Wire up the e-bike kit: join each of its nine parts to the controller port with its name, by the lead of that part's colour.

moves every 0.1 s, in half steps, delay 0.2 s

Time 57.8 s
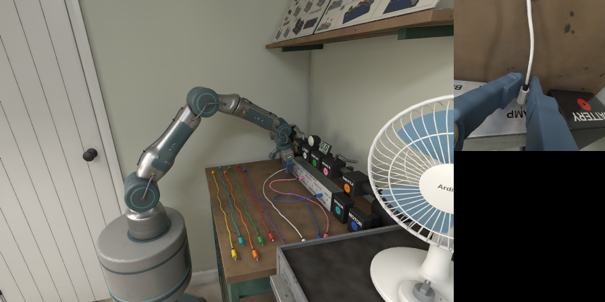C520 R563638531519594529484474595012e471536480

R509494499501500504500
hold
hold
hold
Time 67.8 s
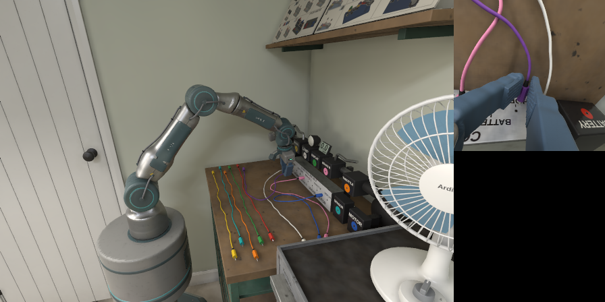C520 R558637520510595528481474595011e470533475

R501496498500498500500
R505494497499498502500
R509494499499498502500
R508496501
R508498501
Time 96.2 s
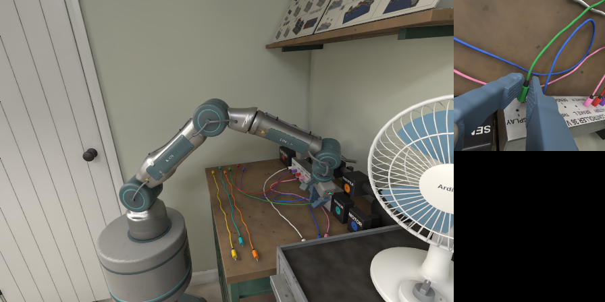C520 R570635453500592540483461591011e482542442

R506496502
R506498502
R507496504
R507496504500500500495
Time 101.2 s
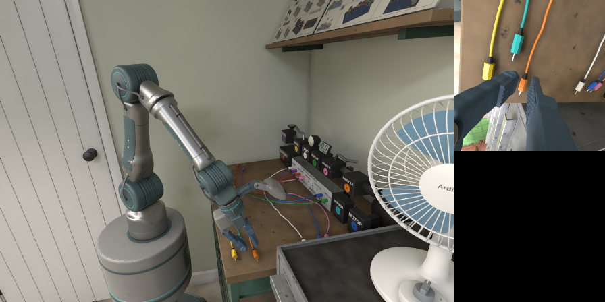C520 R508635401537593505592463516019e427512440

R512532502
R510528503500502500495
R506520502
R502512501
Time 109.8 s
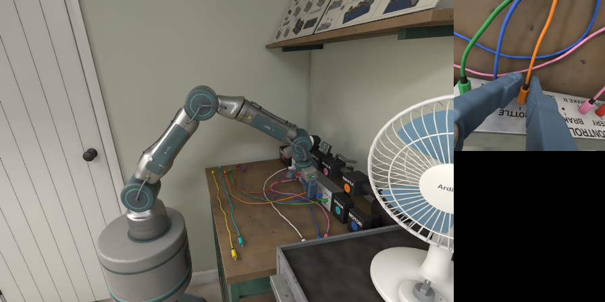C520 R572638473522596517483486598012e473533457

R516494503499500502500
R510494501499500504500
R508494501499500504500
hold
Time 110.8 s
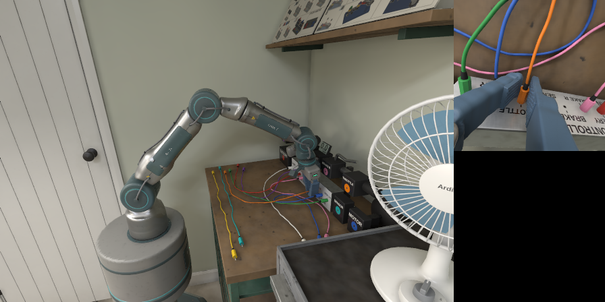C520 R573638473518597516484486598012e476536458

hold
R497496501
R494480498
R487460494500502500500
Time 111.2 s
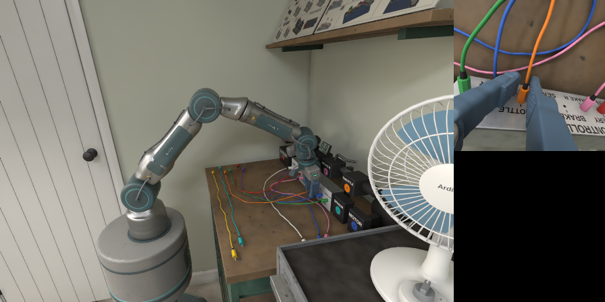C520 R574638473518597517484486598016e475535458

R468438483501516503500
R446430472505532504500
R423440458507548504500
R405462444510560508503
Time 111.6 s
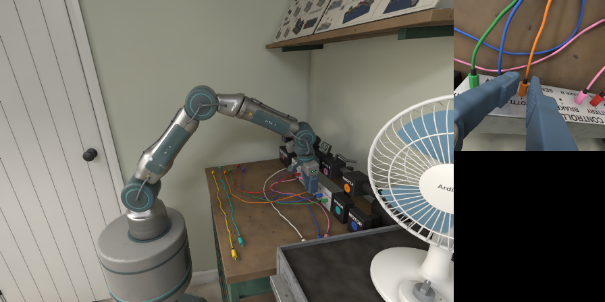C520 R571631472518597516489486598016e471531457

R394482432511564506500
R390492424511564504500
R389498422511562504500
R389500420511560504500
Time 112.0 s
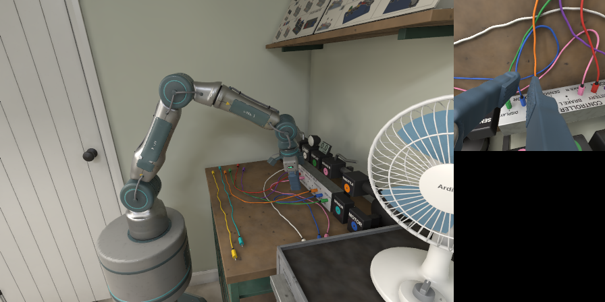C520 R552622461521597515529479594019e452520453

R390502418510558501500
R390502418509558499500
R390502418509558499500
R392504417509558499500
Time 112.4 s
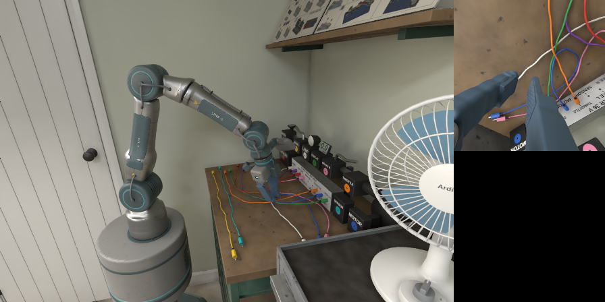C520 R529622444526596513566472570019e432512450

R393508415508558496500
R400516419508558496500
R425536434506548496500
R455552450503534497500
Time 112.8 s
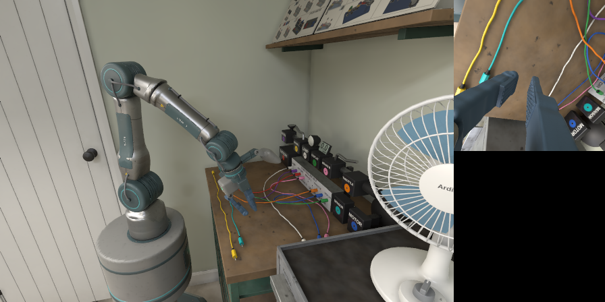C520 R507624427534594508588466534019e413509452

R486554472500518500500
R503540490
R506520500
hold
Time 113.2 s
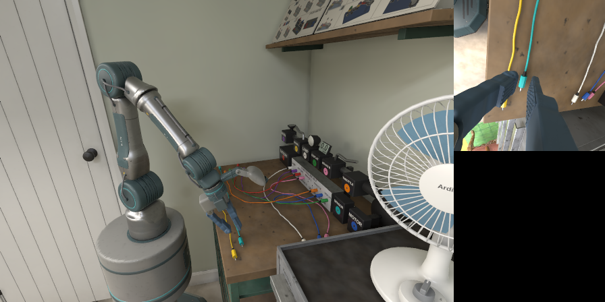C520 R496633416538593502592462508019e412509452

hold
hold
hold
R506512502500494500497
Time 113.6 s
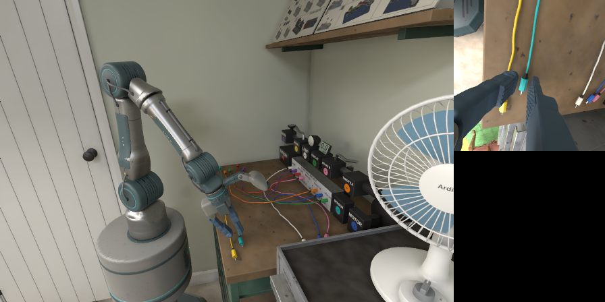C520 R497635416537593501593463508019e414510450

R510526501500490500500
R512532502500492500500
R508528501
R506520502
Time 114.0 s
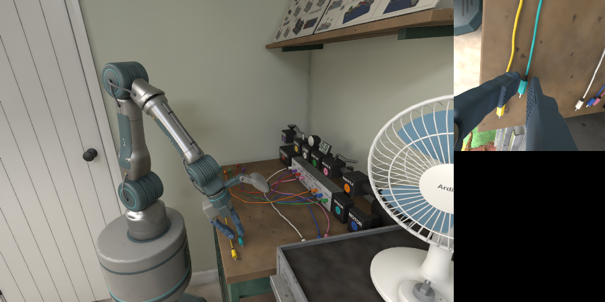C520 R499638416537593503592463512016e418510448

R504514501
R501508503
R503508503499500497493
hold
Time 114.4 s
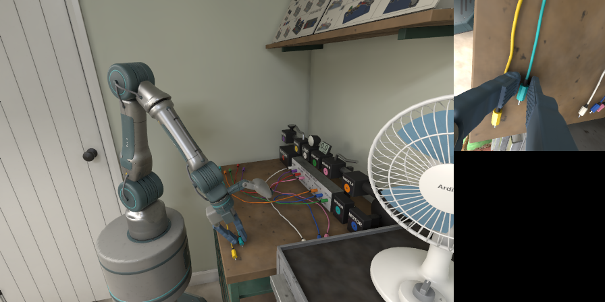C520 R500643416536593503592463513016e423511445

hold
R504504501501500498500
hold
hold
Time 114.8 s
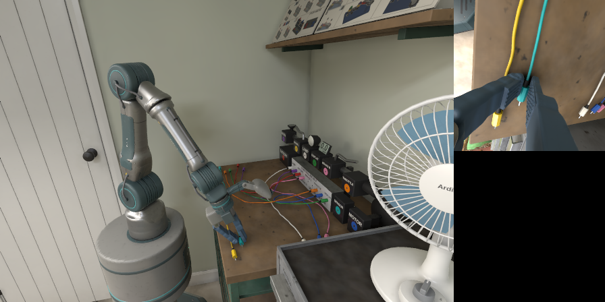C520 R500643416537593503592463513011e423511445

R503488503
R503470503500498500500
R506438508498492499500
R510412516497484501500
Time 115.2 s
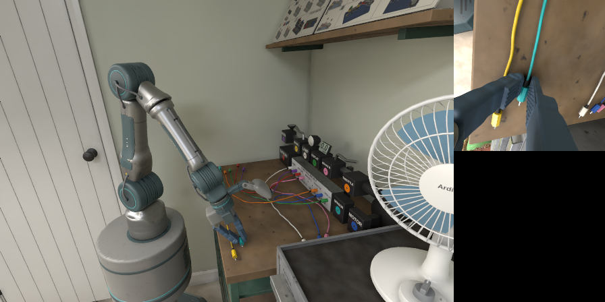C520 R500643416537593503592463513011e423511445

R519394527497472503500
R532392538496464505500
R545404555494454506500
R557424571492444506500
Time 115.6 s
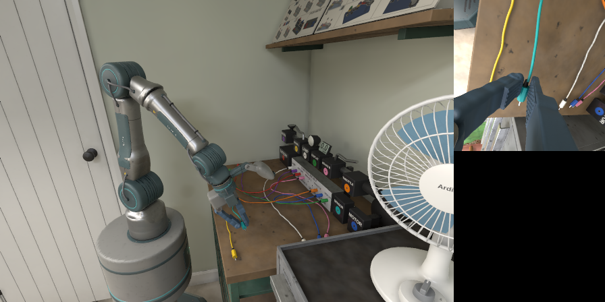C520 R503627419535593506590465525011e413509451

R565452584492440506500
R572474591492438504500
R574492596491438501500
R575500598491436501500
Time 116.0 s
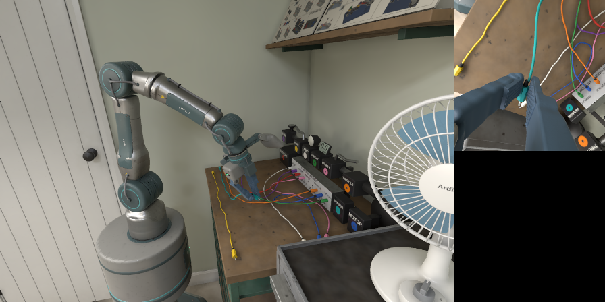C520 R513611430528595511579470554011e415510452

R575504598492436499500
R575504598492436499500
R576506596490438497500
R576510596491438495500
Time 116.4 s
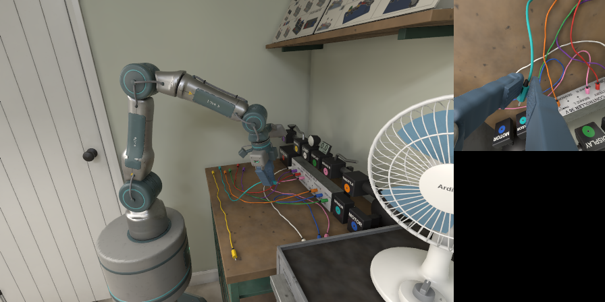C520 R531610452519597515543478588011e431512452

R578522590494442494500
R578540582494448494500
R573566560497464495500
R564586537499480497500
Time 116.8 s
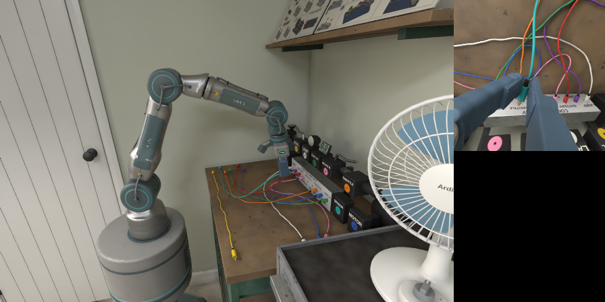C520 R545612469514598515505484599011e448518456

R549588518501492498500
R537576510
R526554504
R518534502
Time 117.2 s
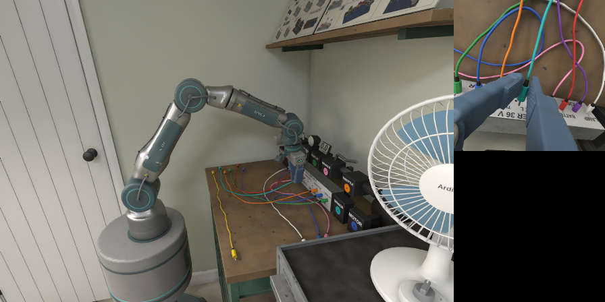C520 R561628481512598515482487598011e465527461

R510516501
hold
hold
hold
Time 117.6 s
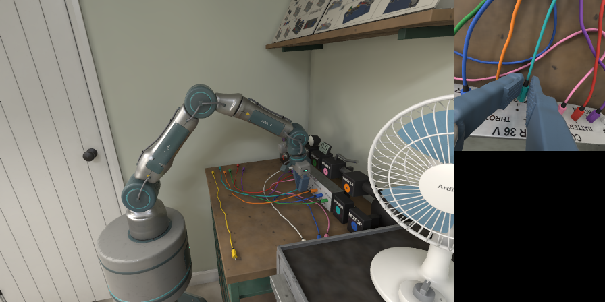C520 R565637481513598516482487597011e471532461

hold
hold
R496498499
hold
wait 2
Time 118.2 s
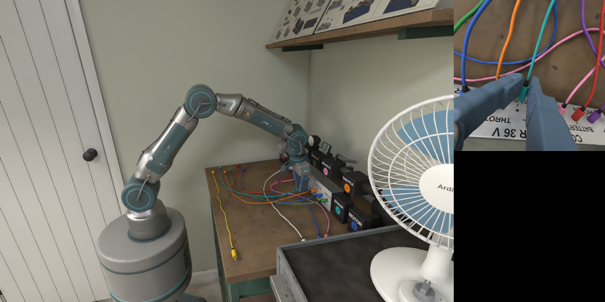C520 R565637481513598516482487597011e471532461

R502496501500498500500
R506494500499496502500
R508496501
R506498500
R506496502
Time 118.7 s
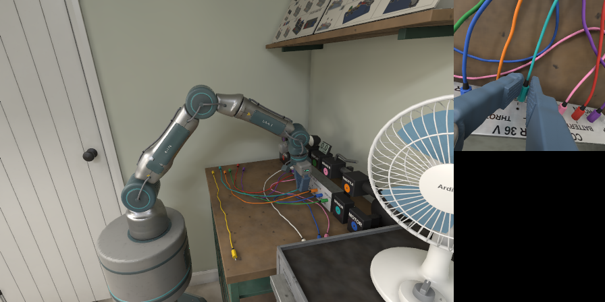C520 R566637481513598516481487597011e472533461

R508496502
R508496502
R506496500
R504492499
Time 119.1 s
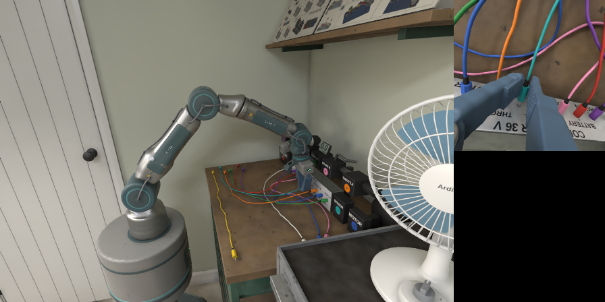C520 R568637482512598516481487597011e473534462

R504490499
R508490501
R510492501
hold
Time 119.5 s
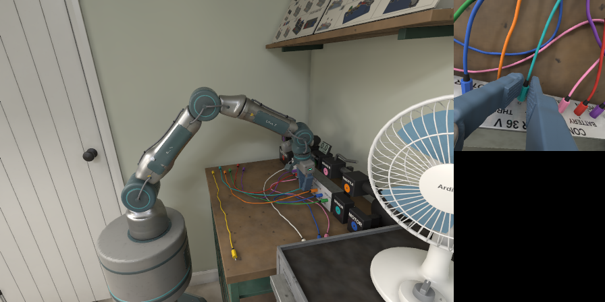C520 R569636482511598516480487597011e474535462

hold
hold
R498498499500500500500
hold
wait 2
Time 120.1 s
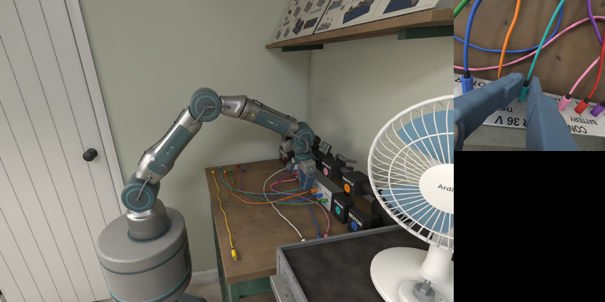C520 R570636482511598516480487597011e475535462

R498498499500500500506
hold
hold
hold
R499500502502502494500
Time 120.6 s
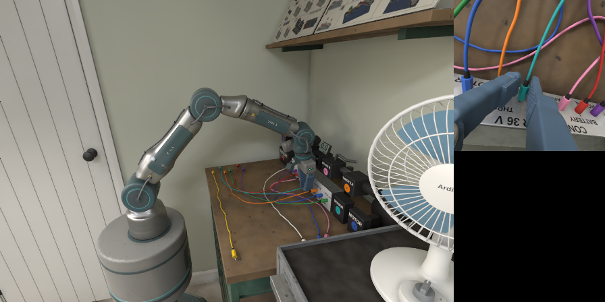C520 R570636482511598516480486597017e475535462

R501508504504506482500
R501510504504508476500
R499506502503506484500
R501500498501502492500
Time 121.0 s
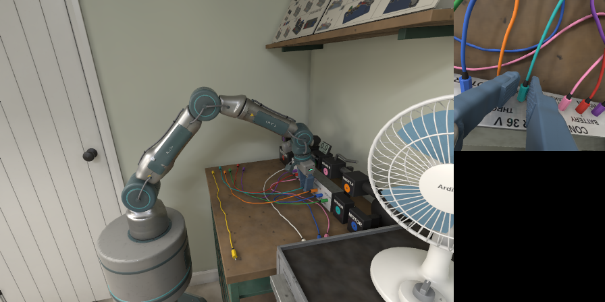C520 R570636482514598517481486597017e473534462

hold
hold
R496498499
R496498499500500500483
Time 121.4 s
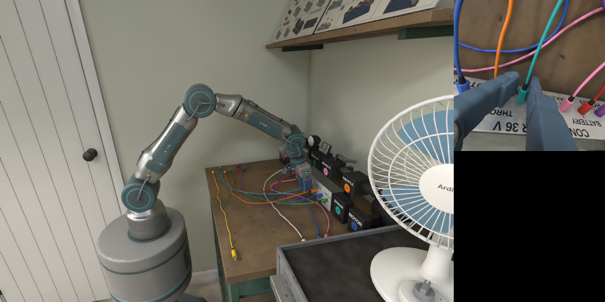C520 R570638482525595517483487598017e471531462

hold
hold
hold
hold
hold
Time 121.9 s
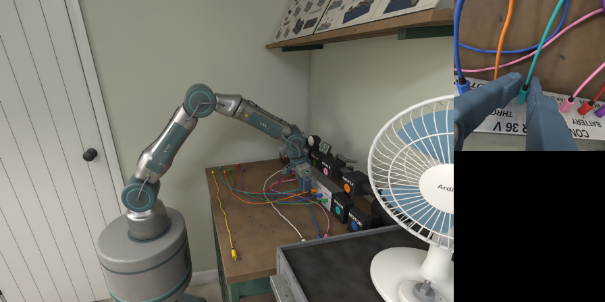C520 R570638482525595517483487598013e470531461

hold
R502498501499500502500
R506496500
R512496502499500502500
R518496502501500503500
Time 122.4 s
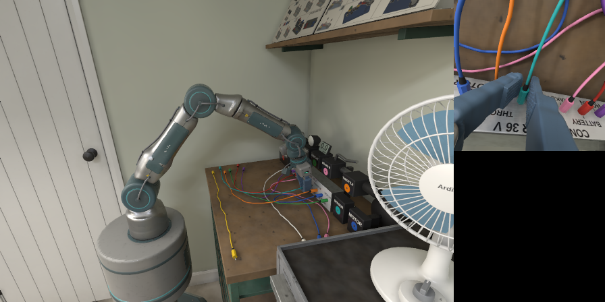C520 R570638482524596517483487598012e471532461

R518496502501500503500
R516494501499500502500
R512494502499500504500
R510494501499500504500
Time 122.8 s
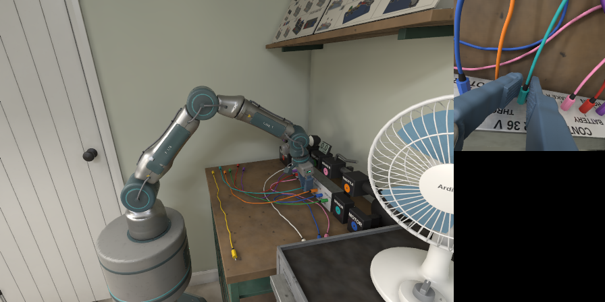C520 R571638482521596517483486598012e473534462

hold
hold
R506498500
R501498498500500500510
R500498500500500500504
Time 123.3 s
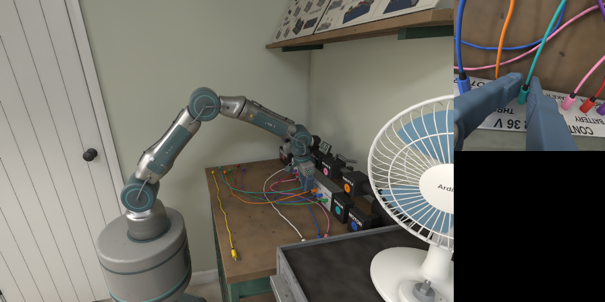C520 R571638482518597516484487598012e475535462

hold
hold
R499496497
R494480498
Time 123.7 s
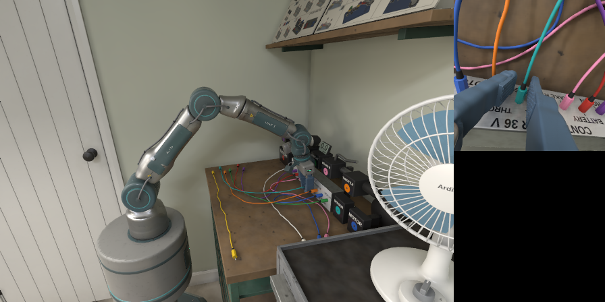C520 R571638483518597516484487598021e474535462

R489462494
R476440482501500498500
R464428467499500496500
R454436435501502492500
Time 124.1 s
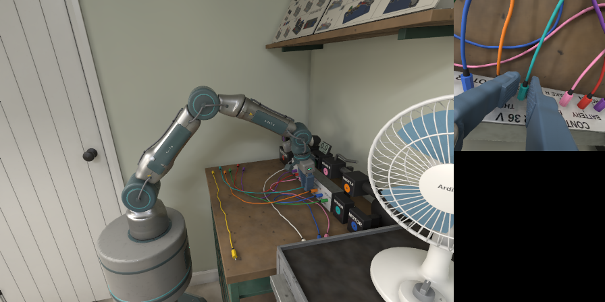C520 R571636482518597516484487598016e473533462

R451460406499502491484
R459482386499502491500
R467494380499500491500
R473500376499500491500
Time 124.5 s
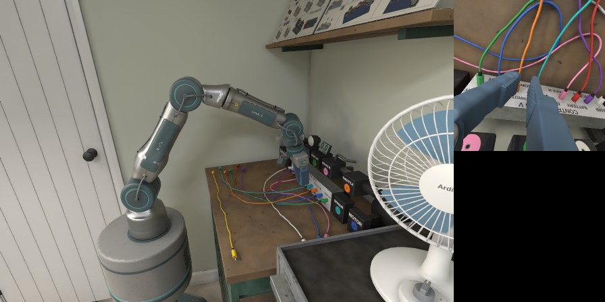C520 R562623470523596516484488598015e460524456

R475500376499500491500
R475502376499502491500
R475504376499502491500
R478512379499502491500
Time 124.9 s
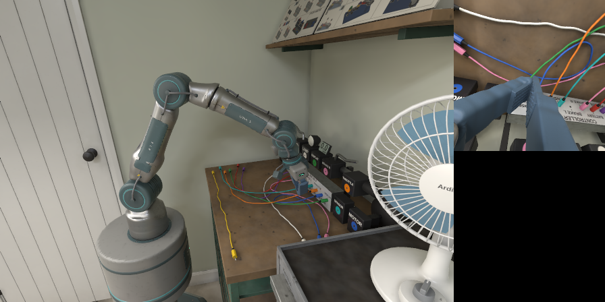C520 R557622444530594516483489598000e453520447

R481524389499502491500
R491542417498500493500
R500552449
R506548481
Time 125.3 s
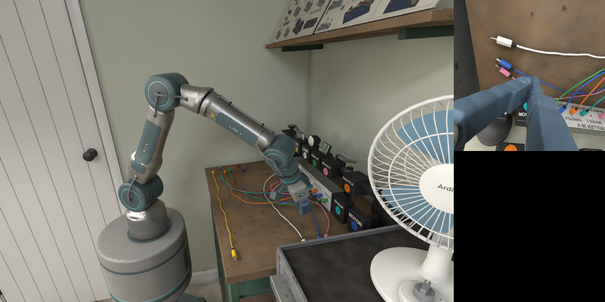C520 R552625419536592516484489598000e451520438

R505534497498502499500
R501516503
hold
hold
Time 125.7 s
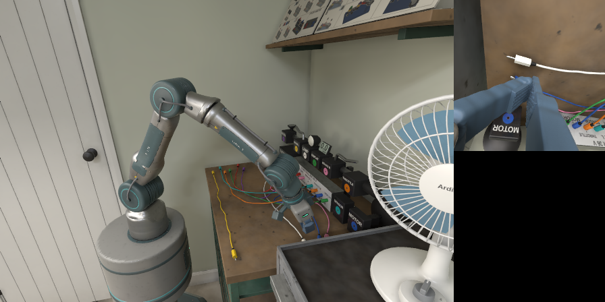C520 R553635412538591516483490598000e456524433

hold
hold
hold
R499496504
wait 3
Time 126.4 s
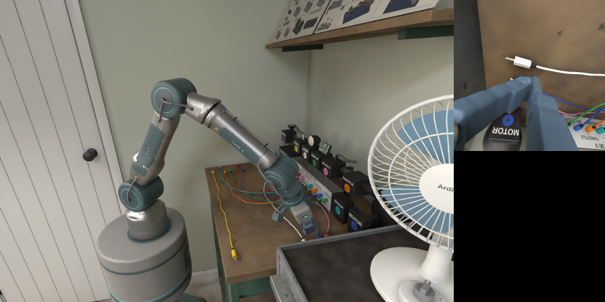C520 R553636412538591515484490598000e456524433

R499512502
R499526504
R483528501
R461518498
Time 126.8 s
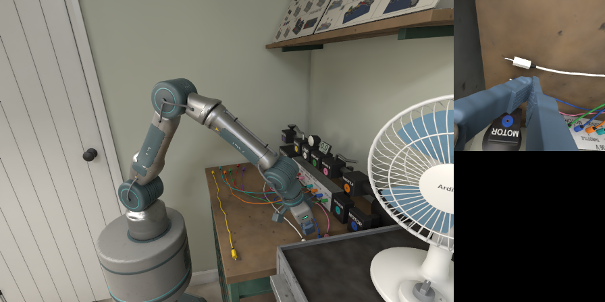C520 R554638412538591515484491598000e456524433

R443506494
R437500494
R437498494
R439498495
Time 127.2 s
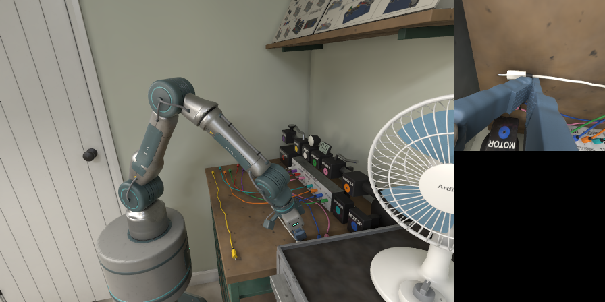C520 R545642412538591515484491598000e454523433

R451498497
R463494496
R482482498
R499468502500500500500
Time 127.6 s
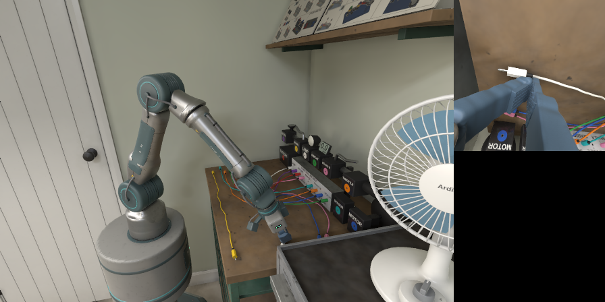C520 R535641410538591515484491598000e447519434

R537460510503508497500
R572464517506516494500
R603478521508522490500
R615494522509526486500
